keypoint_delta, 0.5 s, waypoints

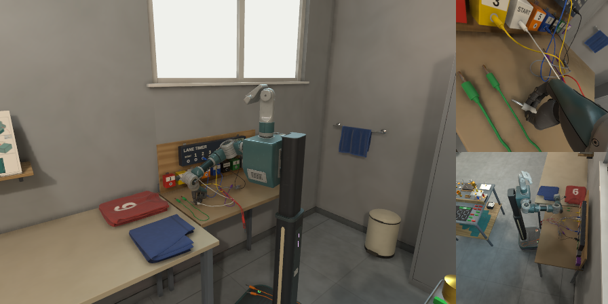R -190 741 1540, -7 100 4, 47 0 88, 10, tips 15 35 123, 23 59 125, 6 60 124, -10 40 63, -21 39 57. Base. Camera 1556, 0 26 96, 100 0 0

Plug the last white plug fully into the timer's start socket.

R504500515504501509495501492t502513496i499492497m500494498r500501495l500501496 B500500500
